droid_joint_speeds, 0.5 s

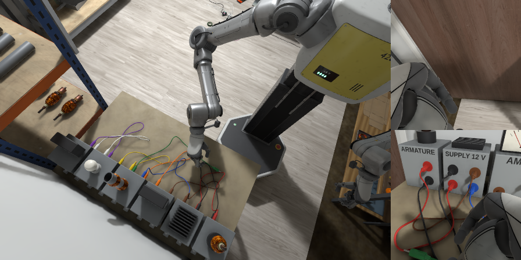R joints -5 50 -31 117 32 -36 54, 485 -263 847, 1 53 -85, 100 -2 0, 10, tips 17 32 122, 18 70 124, 6 47 80, -10 44 71. L joints -28 45 -33 133 -18 -67 91, 328 330 848, 12 -17 -98, -82 -57 0, 13, tips 16 -30 122, 18 -71 124, 7 -47 80, -11 -43 71. Torso joints 840. Base. Camera 739 -255 1720, -38 -13 -92, -48 87 8

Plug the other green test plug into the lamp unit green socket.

[0.04, -0.30, -0.09, -0.08, -0.27, -0.11, 0.03, 0.94, 0.001, 0.004, 0.003, 0.001, -0.005, 0.003, 0.000, 0.000, 0.001, 0.000, 0.000, 0.001, 0.00, 0.00, 0.00, 0.00, 0.00, 0.00, 0.00, 0.87, 0.000, 0.000, 0.000, 0.000, 0.000, 0.000, 0.000, 0.000, 0.000, 0.000, 0.000, 0.000, 0.000, 0.000, 0.000, 0.000]
